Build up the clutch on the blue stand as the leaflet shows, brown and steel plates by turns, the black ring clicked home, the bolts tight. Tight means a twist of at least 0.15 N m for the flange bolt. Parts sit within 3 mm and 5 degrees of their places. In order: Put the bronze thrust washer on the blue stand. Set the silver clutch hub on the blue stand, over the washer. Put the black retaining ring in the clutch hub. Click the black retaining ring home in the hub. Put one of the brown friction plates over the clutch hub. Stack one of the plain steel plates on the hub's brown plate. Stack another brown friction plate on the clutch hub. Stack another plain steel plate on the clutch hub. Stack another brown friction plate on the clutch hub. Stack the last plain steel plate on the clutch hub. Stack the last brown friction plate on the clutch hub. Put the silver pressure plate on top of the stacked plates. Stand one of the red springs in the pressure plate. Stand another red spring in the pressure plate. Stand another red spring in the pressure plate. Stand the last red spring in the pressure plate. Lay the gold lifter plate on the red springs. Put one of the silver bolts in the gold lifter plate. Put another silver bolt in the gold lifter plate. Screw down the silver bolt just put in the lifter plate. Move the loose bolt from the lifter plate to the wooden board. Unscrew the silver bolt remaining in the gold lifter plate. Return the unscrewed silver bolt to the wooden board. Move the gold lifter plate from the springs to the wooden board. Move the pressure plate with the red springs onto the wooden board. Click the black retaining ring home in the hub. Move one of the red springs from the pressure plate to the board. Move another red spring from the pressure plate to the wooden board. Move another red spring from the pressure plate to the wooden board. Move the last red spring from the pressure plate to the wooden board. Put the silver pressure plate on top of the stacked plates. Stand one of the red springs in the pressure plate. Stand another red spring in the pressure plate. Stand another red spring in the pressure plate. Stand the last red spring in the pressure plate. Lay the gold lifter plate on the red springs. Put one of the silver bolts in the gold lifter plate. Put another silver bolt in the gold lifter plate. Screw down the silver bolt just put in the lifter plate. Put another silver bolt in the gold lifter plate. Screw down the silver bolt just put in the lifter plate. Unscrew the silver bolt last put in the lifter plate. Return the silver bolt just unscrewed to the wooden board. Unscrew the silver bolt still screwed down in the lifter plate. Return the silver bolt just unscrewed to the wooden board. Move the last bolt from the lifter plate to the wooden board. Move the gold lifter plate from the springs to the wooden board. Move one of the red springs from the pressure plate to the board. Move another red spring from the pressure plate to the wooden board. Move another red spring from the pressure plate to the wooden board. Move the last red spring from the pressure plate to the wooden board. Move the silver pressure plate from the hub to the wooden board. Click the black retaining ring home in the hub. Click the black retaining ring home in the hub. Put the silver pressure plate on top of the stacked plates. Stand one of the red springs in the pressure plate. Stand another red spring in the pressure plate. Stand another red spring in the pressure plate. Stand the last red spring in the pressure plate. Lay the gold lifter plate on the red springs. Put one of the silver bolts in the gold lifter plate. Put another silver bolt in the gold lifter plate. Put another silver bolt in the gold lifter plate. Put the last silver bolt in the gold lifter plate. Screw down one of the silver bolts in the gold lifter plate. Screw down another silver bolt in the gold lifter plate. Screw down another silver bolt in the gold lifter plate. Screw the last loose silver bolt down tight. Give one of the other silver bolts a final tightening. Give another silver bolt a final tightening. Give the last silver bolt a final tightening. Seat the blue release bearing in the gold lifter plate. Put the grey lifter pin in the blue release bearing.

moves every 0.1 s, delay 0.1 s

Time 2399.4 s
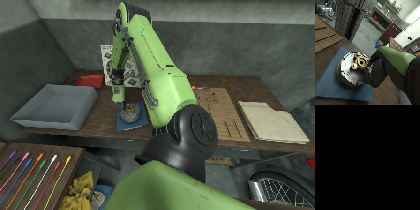C552 R453629347500600499503499400005t518532606i518562608m507544574r490540566e485526346 E434552

Rt500504500i501496500
Rt500505500i501495500
hold
Rt500498500i500495500
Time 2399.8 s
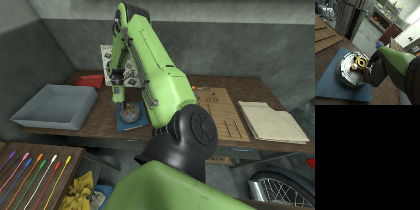C552 R453629347500600499503499400001t518535606i519559608m507544574r490540566e485526346 E434552

Ri500495500
Rt500499499i500499499
Rt500503498i500498497m500500498r500500498
Rt500505498i501497497m500500497r500500497
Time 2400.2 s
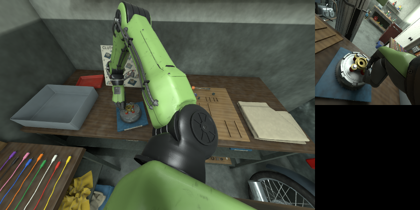C552 R453629347500600499503499400001t518534606i519555608m507544574r490540566e485526346 E434552

Rt500506498i501495498
Ri501494497m500500497r500500497
Rt500506498i501493497m500500497r500500497
Rt501508497i502492496m500500497
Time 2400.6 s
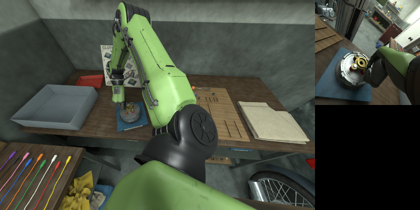C552 R453629347500600499503499400000t518535606i519556608m507544571r490540563e485526346 E434552

Rm500500497r500500497
R501500500501506500500m500500497
R501500500502513500500m500500497r500501497
R501500500502516500500
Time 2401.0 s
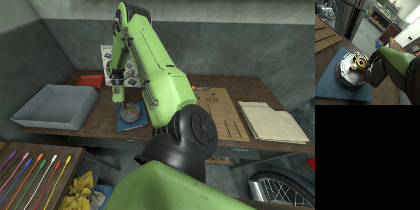C552 R453629347500600499500499400000t518535606i520556608m507544567r490540559e487526347 E434552

R501501500502516500500m500500497r500501498
R500501500501516500500
R500500501500516500500
R501500501500516500500m500501499r500502499
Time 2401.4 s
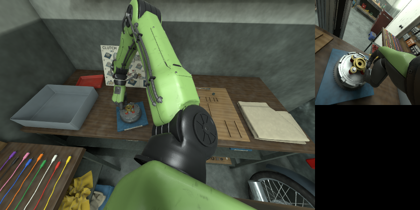C552 R453629347500600502476502403000t518535606i520556608m507544564r490541557e494525349 E434552

R501500501499516500500
R501501500498516501500
R500501501498516501500
R500501501497516500500
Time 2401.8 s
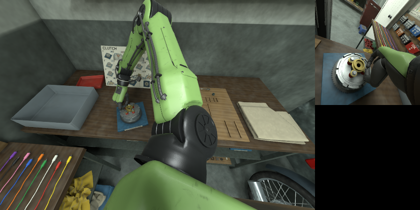C552 R453630348500600501454501411000t518536607i520556608m507545563r490543556e502526351 E434552

R500501501496516499500
R500501501495515499500
R501500501495515500500
R501500501495516500500
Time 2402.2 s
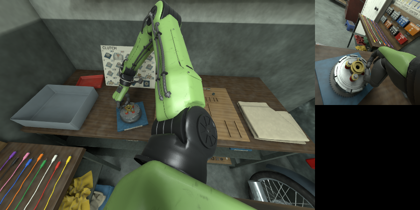C552 R453629348501600495434497425000t518536606i520556608m507545563r490543556e509528352 E434552

R501501501495515499500t501505497i500493496
R500501500497509499500t500502499i500498499
R500500500t500499500i500501500
Rt500498500i500502500
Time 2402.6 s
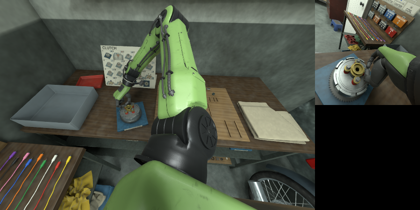C552 R453629348500599489421493439000t518536606i520556608m507545563r490543556e515530353 E434552

Rt500496501i500504500
Rt500497500i500505500m500499502r500499502
Rt500499500i499504500m500499506r500499505
Ri498502500m500498507r500497506
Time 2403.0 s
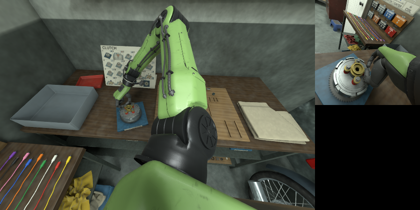C552 R453629348500599488421493439004t518533607i520559608m507545563r490543556e515530353 E434552

Rm500499507r500498507
Rm499500506r500499505
hold
Rr500500502
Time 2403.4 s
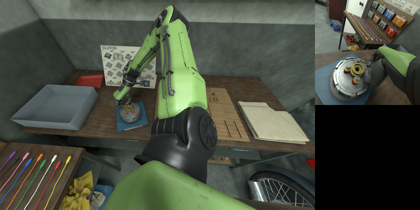C552 R453629348500599488421493439004t518533606i518561608m507543572r490540564e515530353 E434552

Rm500500501
R500500499501499500500
R500500499503494500500
R501500499505488501500
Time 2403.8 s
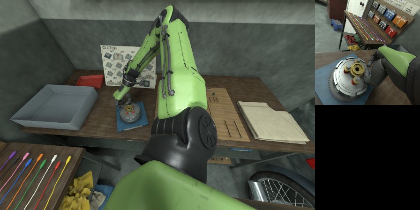C552 R453629348500599489422493438004t518533606i518561608m506543574r490540566e515530353 E434552

R500499499505485501500
R500500499505484501500
R500500499504484501500
R500500499503484500500
